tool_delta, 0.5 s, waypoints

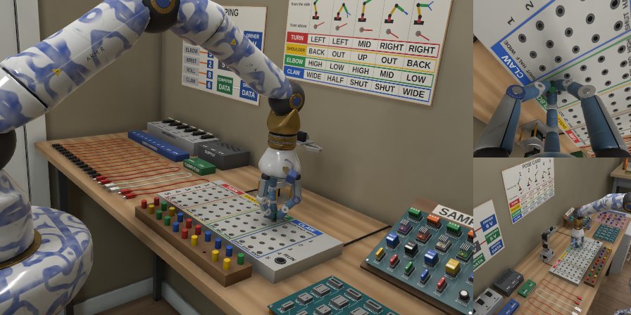R 110 392 885, 0 100 0, -94 0 35, 7, tips 0 -11 146, 11 6 146, -9 5 146. Base. Camera 415, 2 29 96, 100 -7 0

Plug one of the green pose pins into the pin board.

R500501507500500500493t500510494i486492491m513493492 B500500500
